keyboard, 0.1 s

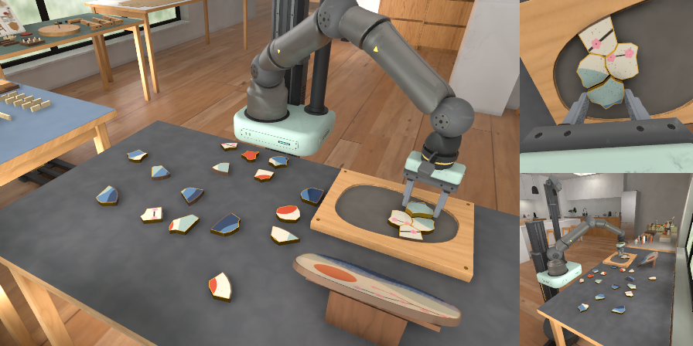R 381 515 640, 0 100 0, -83 0 56, 58. Base. Camera 1339, 1 56 83, 100 -1 0

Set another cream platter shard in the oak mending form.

> f1 x10
